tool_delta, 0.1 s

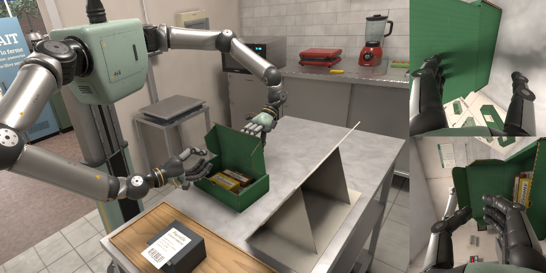R -55 462 777, 83 3 56, -2 100 -2, 20, tips 0 -20 144, 23 18 147, 0 18 147, -23 18 147. L 125 533 951, -55 68 -48, 51 73 45, 126, tips 0 76 144, 23 -74 147, 0 -74 147, -23 -74 147. Base. Camera 1516, -5 44 90, 99 11 0

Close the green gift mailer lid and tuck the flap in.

R502520482497519502501t500499500i500500500m500500500r500500500 L499498502500500500500t500500500i500500500m500501499r500500499 B500500500
